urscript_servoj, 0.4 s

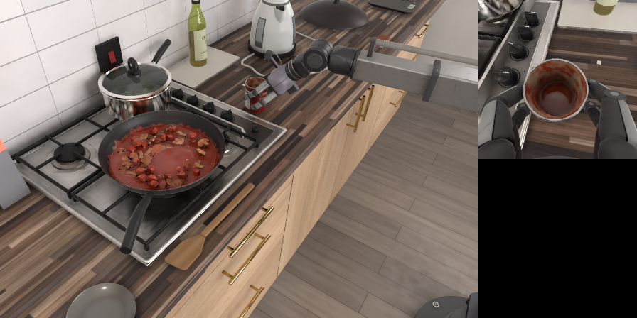R joints 35 129 162 0 -46 90, 823 -539 39, 57 -40 -71, -58 -82 0, 56, tips 19 -37 147, 18 35 147, -18 37 146, -18 -40 146. Torso joints 802. Camera 1077 492 703, -15 -74 -66, -98 17 3
servoj([0.6071, 0.129, 0.162, -0.0075, -0.7965, 1.5785])
rq_move(142)
set_thumb([0.019, -0.037, 0.147])
set_index([0.018, 0.035, 0.147])
set_middle([-0.018, 0.037, 0.146])
set_ring([-0.018, -0.040, 0.146])
set_torso([0.802])

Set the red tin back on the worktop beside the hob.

servoj([0.6066, 0.129, 0.162, -0.0099, -0.7960, 1.5802])
rq_move(125)
set_thumb([0.019, -0.043, 0.147])
set_index([0.018, 0.042, 0.147])
set_middle([-0.018, 0.043, 0.146])
set_ring([-0.018, -0.046, 0.146])
